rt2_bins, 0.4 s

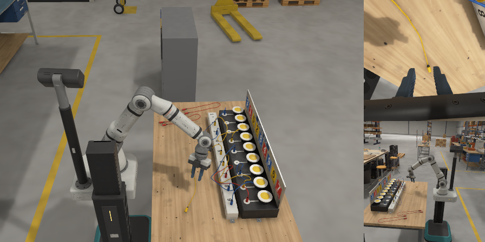R -123 -468 144, -27 17 -95, -54 -84 1, 32. Base. Camera -1344 -327 1480, 79 -4 -62, -4 -100 1

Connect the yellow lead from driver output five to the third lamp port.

0 78 154 82 167 189 156 180 128 128 128
